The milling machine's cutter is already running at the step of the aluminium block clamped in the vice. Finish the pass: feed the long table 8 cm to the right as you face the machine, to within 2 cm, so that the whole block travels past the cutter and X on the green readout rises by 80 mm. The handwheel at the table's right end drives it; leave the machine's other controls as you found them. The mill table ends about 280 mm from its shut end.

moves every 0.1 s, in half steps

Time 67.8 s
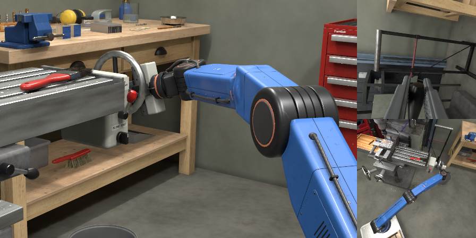C515 R453584644414528543524596485023

R489370506
R526366485
R554392468
R581408451500500497500
R592450445497500492500
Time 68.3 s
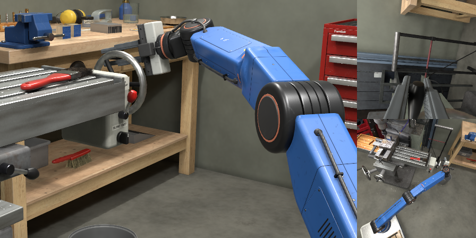C515 R459558640414526543522597486022

R604466437495500490500
R606500435494500489500
R606526438495500488500
R598552444496500489500
R572578459495502490500
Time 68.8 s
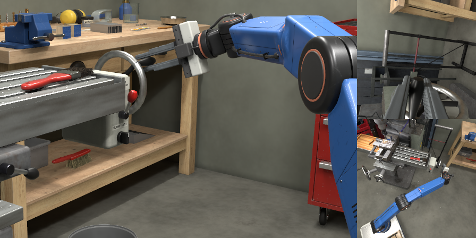C515 R483561626416534542529594483023

R544604477494500489500
R508616499495500493500
R473614522497500497500
R440600538499500502500
R416574552500500503500
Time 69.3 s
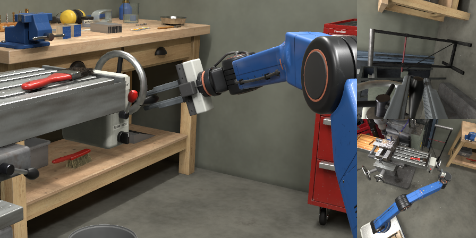C515 R483586627417535542530594482023

R400544561502500504500
R394508565503500505500
R395470560505500507500
R410434552506500508500
R427404542506500508500
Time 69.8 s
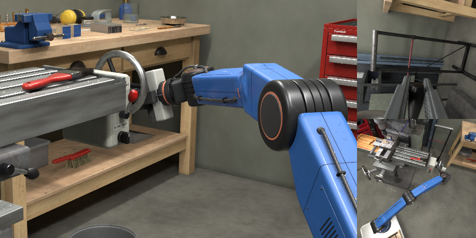C515 R457589643415529543525596485023

R454380526506500508500
R488368505505500507500
R520376486
R551394468498500499500
R576414455498500496500
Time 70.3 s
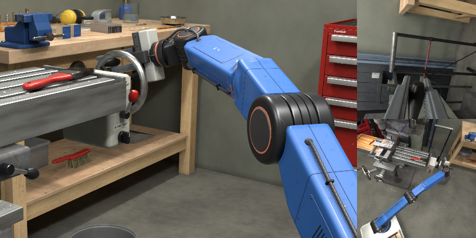C515 R455562644414525543522597487023

R596438443498502493500
R606468438495502490500
R606500438494500489500
R587514448495500490500
R552510471
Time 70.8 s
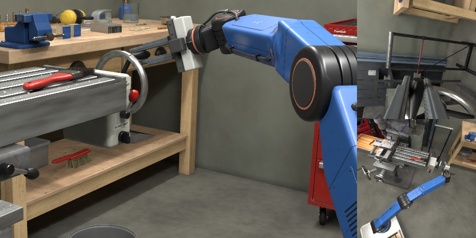C515 R478557630416532543527595483023

hold
hold
hold
hold
R538526480498500496500
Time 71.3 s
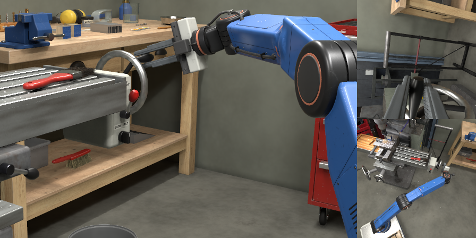C515 R480558629416533543529594483023

R565562464495500493500
R557602470494500492500
R523616491
R485618514
R453610533498500499500
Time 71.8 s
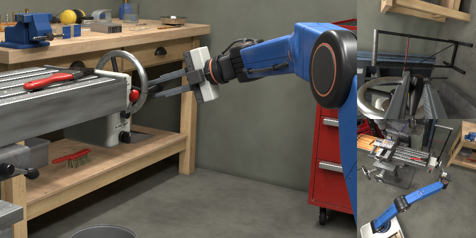C515 R488579625417536542531593481023

R424586548499500502500
R409558556502500504500
R397522562505500507500
R396488563506500508500
R404450557506500511500
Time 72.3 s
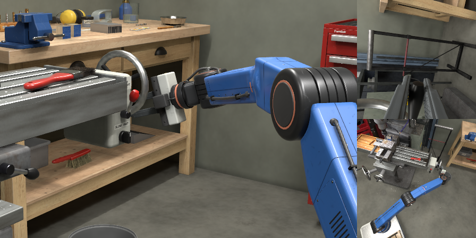C515 R465593640415532543527595483023

R417418547506500511500
R443390533506500508500
R470372516505500507500
R508370494
R539382476
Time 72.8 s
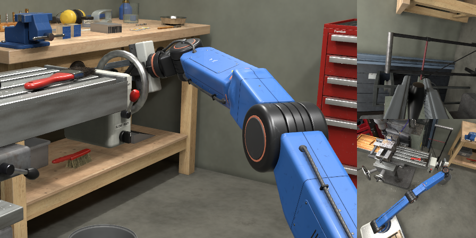C515 R452569647413525543521597487023

R568404461500502497500
R587428448498502496500
R599458440497500492500
R606484438495500490500
R606514438494500489500
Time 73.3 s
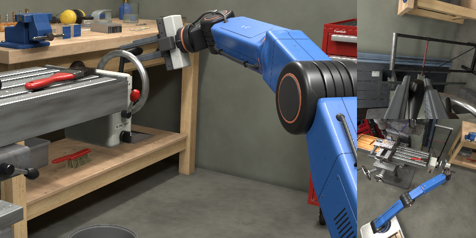C515 R472556635415529543525596485023

R603538441494500489500
R584568451494500489500
R564592465495500490500
R529608488497500492500
R494616510
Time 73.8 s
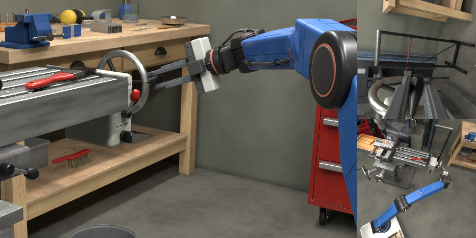C515 R489573625417536542531593482023

R457610532498500499500
R430594548500500503500
R411558558505500507500
R401524563505500510500
R398488563505500510500
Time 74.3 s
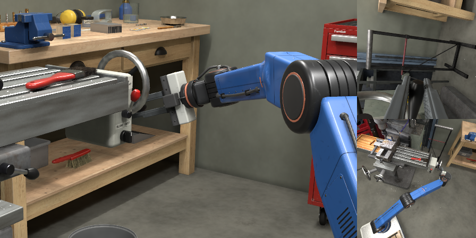C515 R472593637416533542528594483022

R404454557506500511500
R419420549508502509500
R439394534506500508500
R470374516505500507500
R503368497503500505500
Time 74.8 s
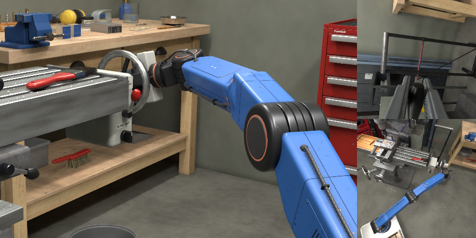C515 R452576649414526543522597487023

R537382479502502501500
R564404463500502497500
R584430448497500495500
R599454440495500493500
R607484437495500490500
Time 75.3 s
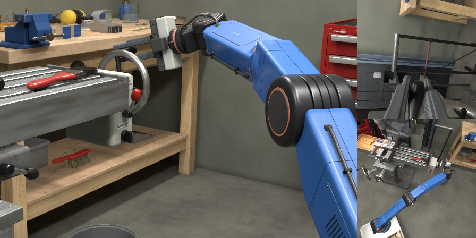C515 R467556639414527543523596485022

R607508437495500488500
R605536440495500488500
R591562449494502489500
R561590468495500490500
R530610486494500492500
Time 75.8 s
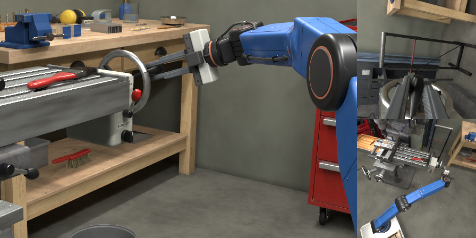C515 R489567627416534543530594483022

R491618511
R462610528497500497500
R466568524
R485526511500500500500
hold
